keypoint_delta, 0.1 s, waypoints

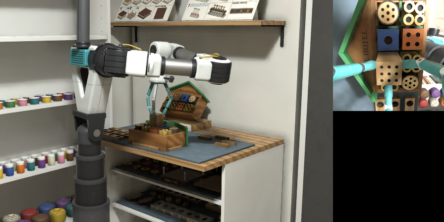R -46 390 2097, -5 100 -1, -96 -5 -28, 45, tips 0 -29 199, 27 16 199, -22 13 199. Base. Camera 1370, 0 18 98, 100 0 0

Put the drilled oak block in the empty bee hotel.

R500511500485499495513501504t501513498i484488495m513492496 B500500500
